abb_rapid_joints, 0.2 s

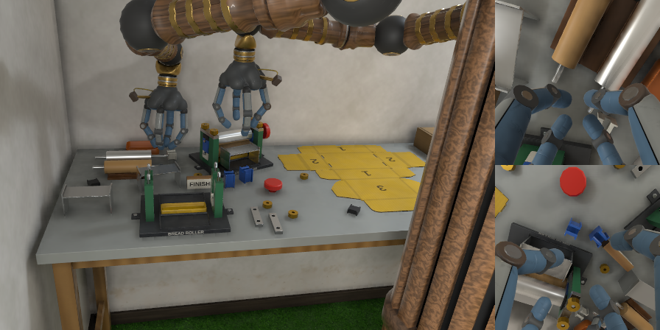R joints -2 72 -82 81 70 -95 1, 616 216 189, 0 -1 -100, 17 99 -1, 54, tips 0 -37 179, 67 0 178, 0 37 179, -67 0 179. L joints 42 77 -102 64 81 -85 -93, 768 414 80, -16 11 -98, 46 89 3, 29, tips 0 25 179, 24 0 178, 0 -24 178, -24 0 179. Torso joints 413. Base. Camera -489 649 594, 84 -35 -41, -36 -93 6
T_ROB_R: MoveAbsJ [-1.8,71.5,-82.0,81.2,69.9,-94.9,0.7], vmax, fine, tool0;
T_ROB_R: g_MoveTo 54.3;
T_ROB_R: Set_thumb [0.0,-36.9,178.8];
T_ROB_R: Set_index [66.9,0.4,178.5];
T_ROB_R: Set_middle [0.1,37.1,178.8];
T_ROB_R: Set_ring [-67.4,0.0,179.2];
T_ROB_L: MoveAbsJ [42.0,77.0,-101.9,63.6,80.8,-84.7,-92.9], vmax, fine, tool0;
T_ROB_L: g_MoveTo 29.5;
T_ROB_L: Set_thumb [0.0,25.1,178.8];
T_ROB_L: Set_index [23.8,0.1,178.2];
T_ROB_L: Set_middle [0.1,-23.9,178.4];
T_ROB_L: Set_ring [-23.8,-0.1,178.6];
Set_torso [413.3];
Set_base [0.0,0.0,0.0];

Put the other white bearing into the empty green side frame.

T_ROB_R: g_MoveTo 54.7;
T_ROB_R: Set_index [67.6,0.4,178.7];
T_ROB_R: Set_middle [0.0,37.9,178.6];
T_ROB_R: Set_ring [-67.8,0.0,179.1];
T_ROB_L: MoveAbsJ [41.7,76.1,-99.7,63.1,80.3,-80.1,-78.6], vmax, fine, tool0;
T_ROB_L: g_MoveTo 41.4;
T_ROB_L: Set_thumb [0.0,30.5,178.8];
T_ROB_L: Set_index [30.7,0.1,178.4];
T_ROB_L: Set_middle [0.1,-30.9,178.7];
T_ROB_L: Set_ring [-30.8,-0.1,178.8];
